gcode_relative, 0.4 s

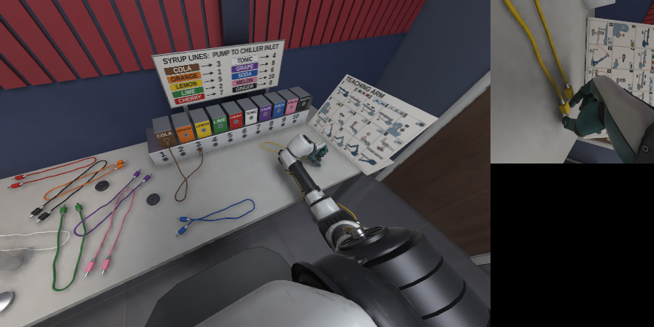R 387 -577 16, -46 -45 -76, 69 -73 1, 10, tips 15 29 125, 15 64 125, 7 44 74, -10 40 66, -21 39 59. Base. Head -25 48. Camera 77 -37 600, 58 -28 -76, -42 -91 1

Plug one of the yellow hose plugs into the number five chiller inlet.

G91 G1 X1.9 Y1.5 Z-0.3 A0.1 B0.2 C-0.8 S9.1
